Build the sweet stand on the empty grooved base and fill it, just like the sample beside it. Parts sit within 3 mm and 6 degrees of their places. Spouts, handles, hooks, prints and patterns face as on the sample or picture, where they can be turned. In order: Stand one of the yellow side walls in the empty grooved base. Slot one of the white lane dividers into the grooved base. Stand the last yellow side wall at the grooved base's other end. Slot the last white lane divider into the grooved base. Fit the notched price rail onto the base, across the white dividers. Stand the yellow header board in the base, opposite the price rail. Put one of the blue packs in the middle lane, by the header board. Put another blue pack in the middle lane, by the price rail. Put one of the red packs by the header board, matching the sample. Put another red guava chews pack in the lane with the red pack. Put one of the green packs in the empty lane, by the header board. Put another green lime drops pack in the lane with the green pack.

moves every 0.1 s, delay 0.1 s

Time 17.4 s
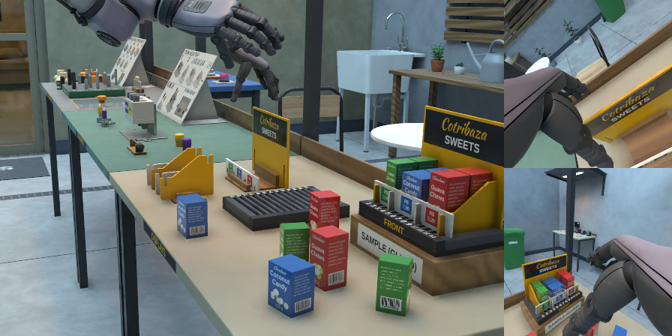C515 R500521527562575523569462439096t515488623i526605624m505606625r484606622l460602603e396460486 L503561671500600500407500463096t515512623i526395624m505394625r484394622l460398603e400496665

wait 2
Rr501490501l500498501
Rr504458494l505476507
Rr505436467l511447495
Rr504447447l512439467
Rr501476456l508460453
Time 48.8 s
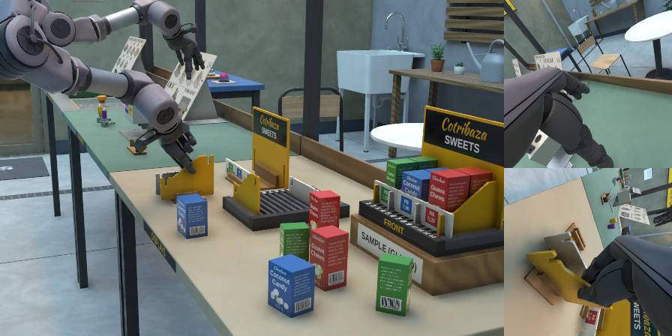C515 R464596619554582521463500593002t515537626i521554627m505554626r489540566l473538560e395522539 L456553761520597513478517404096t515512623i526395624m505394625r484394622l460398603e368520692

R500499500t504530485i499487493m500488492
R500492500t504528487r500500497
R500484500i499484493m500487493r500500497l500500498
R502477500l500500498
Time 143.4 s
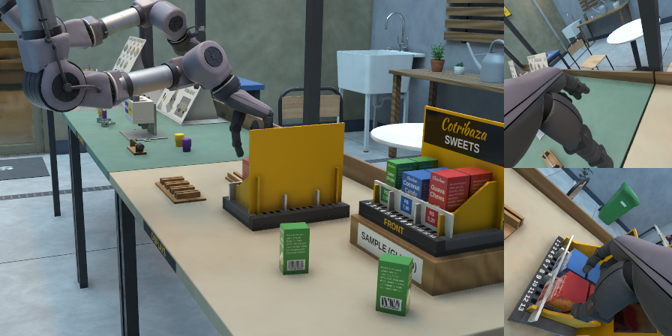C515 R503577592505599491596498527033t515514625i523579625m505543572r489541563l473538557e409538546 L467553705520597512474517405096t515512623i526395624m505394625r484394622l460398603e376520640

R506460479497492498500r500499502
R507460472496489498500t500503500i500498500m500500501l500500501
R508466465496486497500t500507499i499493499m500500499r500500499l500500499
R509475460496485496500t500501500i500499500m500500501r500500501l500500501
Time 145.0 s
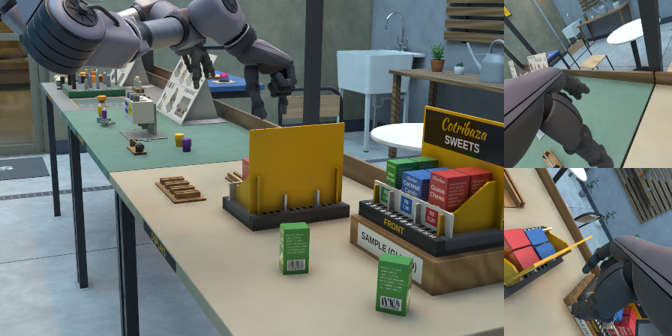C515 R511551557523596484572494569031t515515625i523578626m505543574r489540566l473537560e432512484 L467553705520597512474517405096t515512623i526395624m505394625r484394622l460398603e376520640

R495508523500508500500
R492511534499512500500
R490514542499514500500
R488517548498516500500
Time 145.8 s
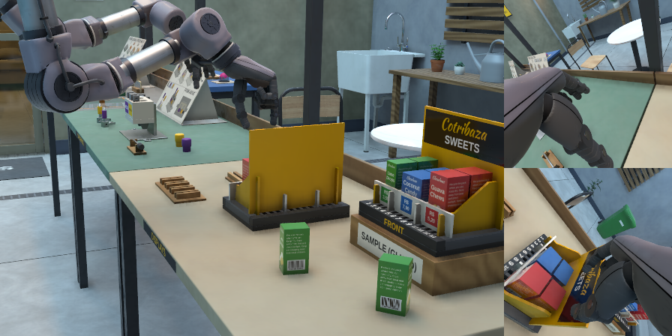C515 R505562584515596475591496541035t515512625i523580626m505543574r489540566l473537560e411538543 L467553705520597512474517405096t515512623i526395624m505394625r484394622l460398603e376520640

R495532524500508499500
R497526512500505500500
R499517502
hold
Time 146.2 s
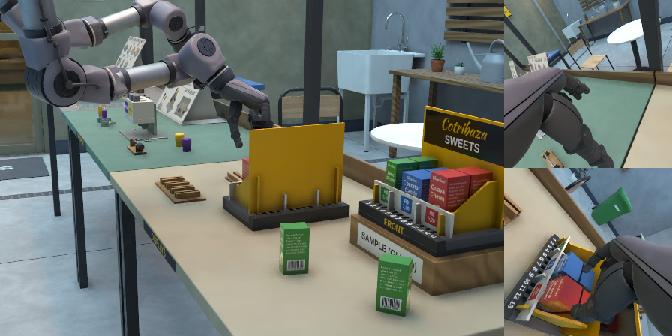C515 R502575595512595472596496528035t515512625i523580626m505543574r489540566l473537560e407537556 L467553705520597512474517405096t515512623i526395624m505394625r484394622l460398603e376520640

hold
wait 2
R500500500
R500501500
R501505499
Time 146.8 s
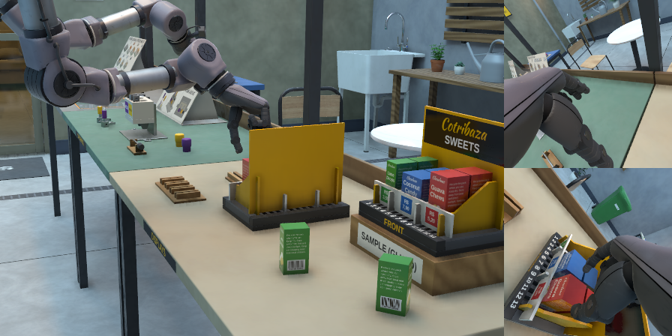C515 R502577595512595472596496528035t515512625i523580626m505543574r489540566l473537560e407537555 L467553705520597512474517405096t515512623i526395624m505394625r484394622l460398603e376520640

R502509497
R502513496
R501514495
R501513496
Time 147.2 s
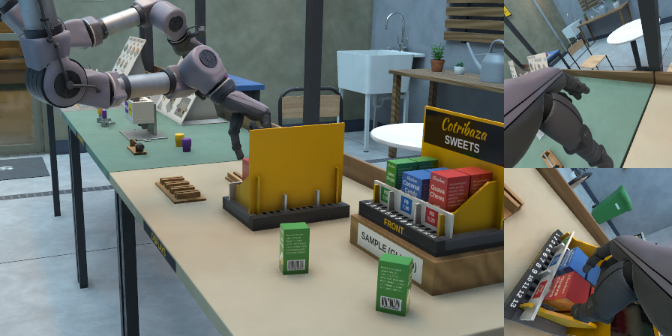C515 R503581594512595472596496528035t515512625i523580626m505543574r489540566l473537560e407537554 L467553705520597512474517405096t515512623i526395624m505394625r484394622l460398603e376520640

R502511496
R501508497
R500503499
hold
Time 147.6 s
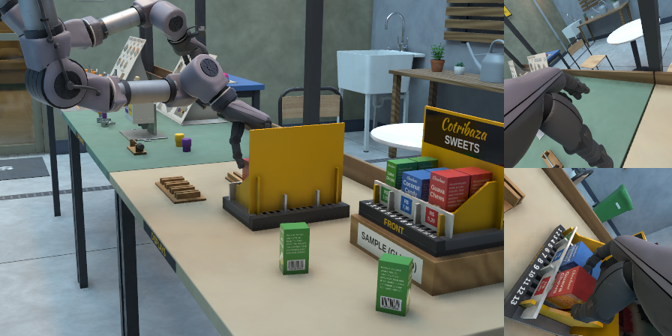C515 R504585592512595472596496528035t515512625i523580626m505543574r489540566l473537560e408537552 L467553705520597512474517405096t515512623i526395624m505394625r484394622l460398603e376520640

Rt500502500i500499500
Rt500505500i500495500
hold
Rt500505500i499495500
Rt500504500i499494500
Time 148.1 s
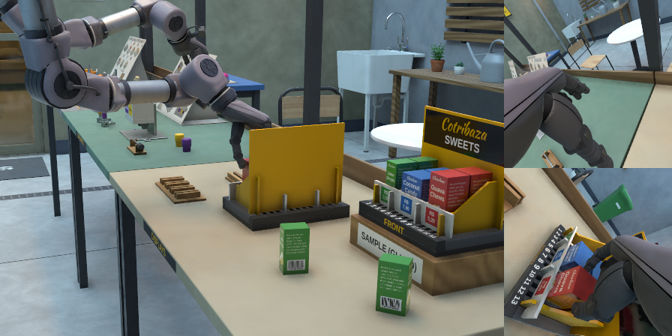C515 R503585592512595472596496528029t515516625i523576626m505543574r489540566l473537560e408537552 L467553705520597512474517405096t515512623i526395624m505394625r484394622l460398603e376520640

Rt500504500i499494500
Rt500502499i500497499
Rt501507498i500494498m500500498r500500498l500500498
Rt501511498i499490497m500500497r500500497
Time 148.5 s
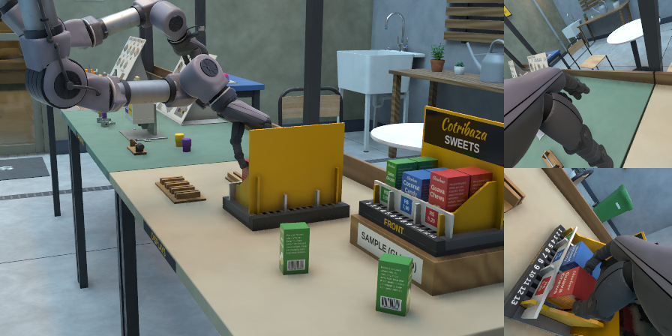C515 R503585592512595472596496528026t515517625i523574626m505543574r489540566l473537560e408537553 L467553705520597512474517405096t515512623i526395624m505394625r484394622l460398603e376520640

Rt501512498i499489498m500500497l500500497
Ri499489498m500500497r500500497
R500498500i499489498m500500497r500500497l500500498
R500496499m500500497l500500498
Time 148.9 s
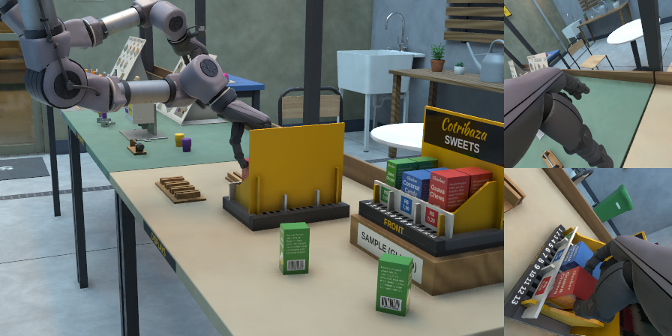C515 R503585592512595472596496528025t514519624i523573625m505544571r489540563l473537557e408537552 L467553705520597512474517405096t515512623i526395624m505394625r484394622l460398603e376520640

R500496499m500500497r500500497l500500498
R500497498
Rm500500497r500501497l500501498
hold
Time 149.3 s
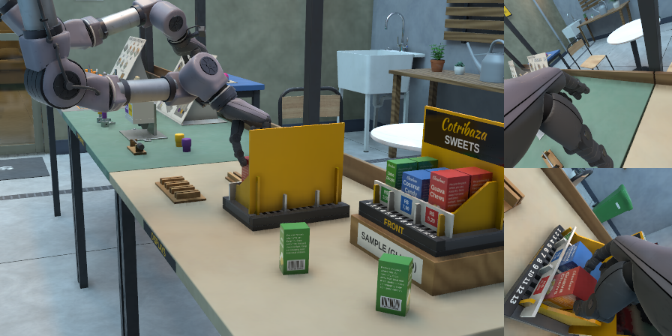C515 R503584592512595472596496528025t514519624i523573625m505544567r489540559l473537555e408537552 L467553705520597512474517405096t515512623i526395624m505394625r484394622l460398603e376520640

Rm500500497r500501498l500501498
hold
hold
R499500501500500499500t502511499m500501499r500501499l500501499
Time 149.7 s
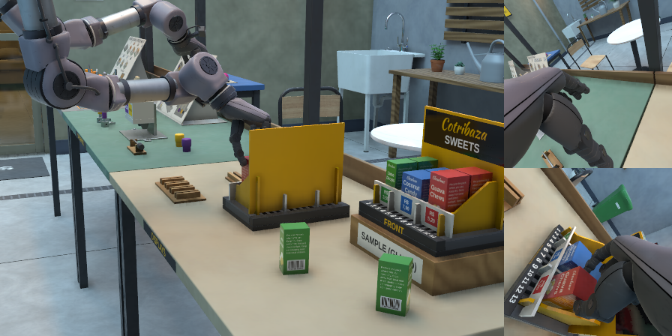C515 R503584592512595472596496528025t514519624i523573625m505544564r488541557l473538552e408537552 L467553705520597512474517405096t515512623i526395624m505394625r484394622l460398603e376520640

R499501502500500498500
R499503501500501498500
R500504500
hold
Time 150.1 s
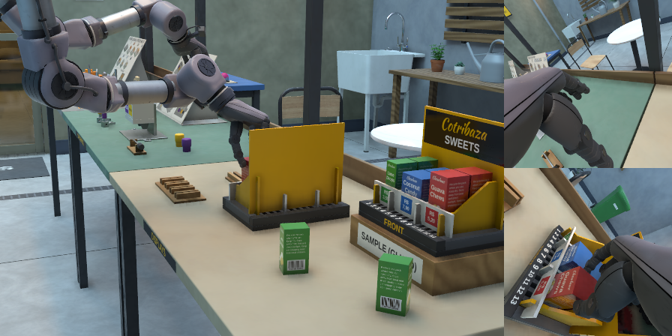C515 R503585592514595472596494527025t514519624i523573625m505545563r488542556l472539552e407538552 L467553705520597512474517405096t515512623i526395624m505394625r484394622l460398603e376520640

R500501500
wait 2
Rt501506499i499494499
Rt500501500i500499500
Rt500499500i500501500
hold
Rt500499500i500501500
Rt500499500
Rt500495500i500504500
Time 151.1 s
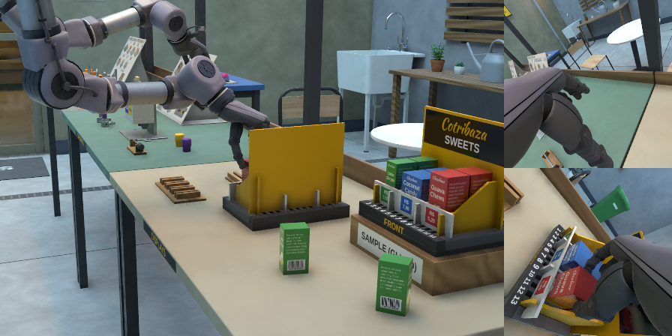C515 R503585592514595472596494527028t514517624i523575626m505545563r488542556l472539552e407538552 L467553705520597512474517405096t515512623i526395624m505394625r484394622l460398603e376520640

Rt501496500i501505500m500499505r500499504l500499503
Rm500500506r500499505l500499505
Ri500501500m500500506r500500507
R500497501m500500506r500499506l500499505
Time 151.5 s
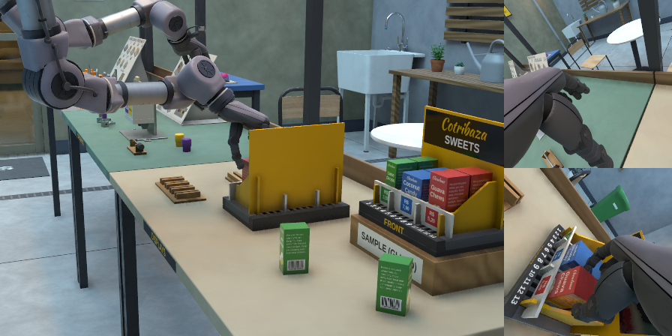C515 R503585592514595472596494527034t515513624i523580626m505544568r488541560l473538555e407538552 L467553705520597512474517405096t515512623i526395624m505394625r484394622l460398603e376520640

R499490503m500499505
R499483505499500500500t500497500i500503500r500499503
R501478507497500500500t500494500i500506500m500500502
R508482508494501501500
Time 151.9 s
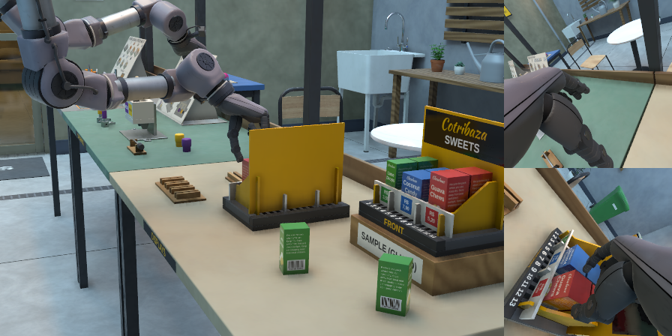C515 R503581593514595471596494527035t515512625i524581626m505543574r489540565l473538559e406537554 L467553705520597512474517405096t515512623i526395624m505394625r484394622l460398603e376520640

R518493508489502502500i500504500
R526505505485503502500
R530509504483503502500
R530511503483503503500
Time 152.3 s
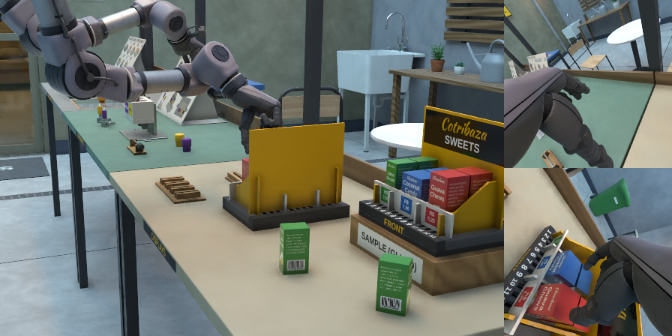C515 R511579595510589455597501524043t515507624i524586626m505544574r489540566l473538559e415534562 L467553705520597512474517405096t515512623i526395624m505394625r484394622l460398603e376520640

R528510503485502502500
R522510501488502502500
R514511497493501501500
R507510495
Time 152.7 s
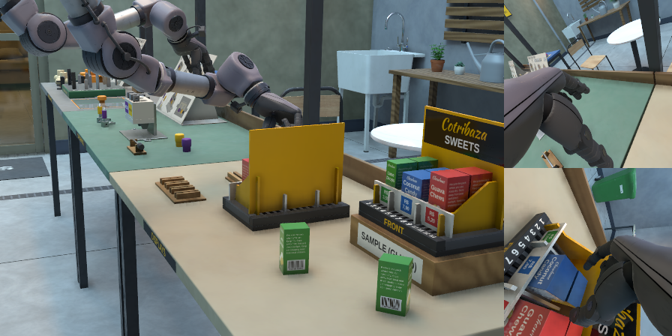C515 R521582595505578438598509520043t515507624i524586626m505544574r489540566l473538559e431526572 L467553705520597512474517405096t515512623i526395624m505394625r484394622l460398603e376520640

R502506496499500500500
hold
hold
hold
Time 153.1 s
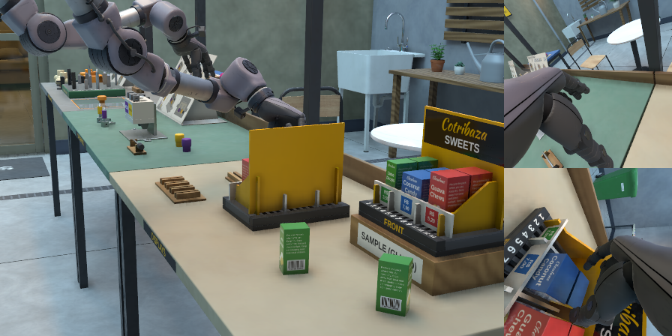C515 R522584594505577436598509519043t515507624i524586626m505544574r489540566l473538559e434524572 L467553705520597512474517405096t515512623i526395624m505394625r484394622l460398603e376520640

R501505496
R502509494
R503511492
R503512492
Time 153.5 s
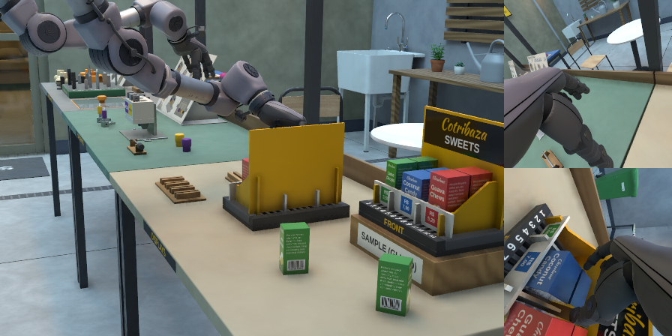C515 R523587592505577436598509519043t515507624i524586626m505544574r489540566l473538559e434524572 L467553705520597512474517405096t515512623i526395624m505394625r484394622l460398603e376520640

R504511492
R503509493
R502505496
hold
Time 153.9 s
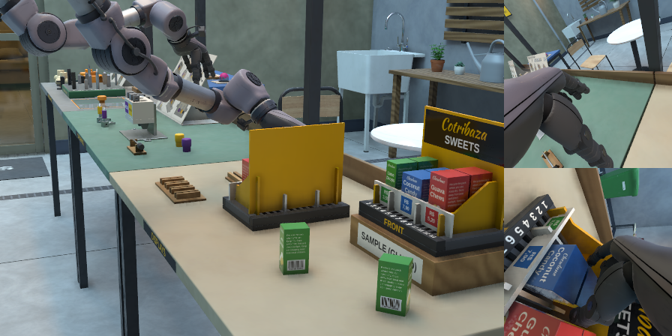C515 R524591589505577436598509519043t515507624i524586626m505544574r489540566l473538559e436524571 L467553705520597512474517405096t515512623i526395624m505394625r484394622l460398603e376520640

hold
Rt501501500i500499500
Rt500505500i499495500
Rt500504500
Ri500495500
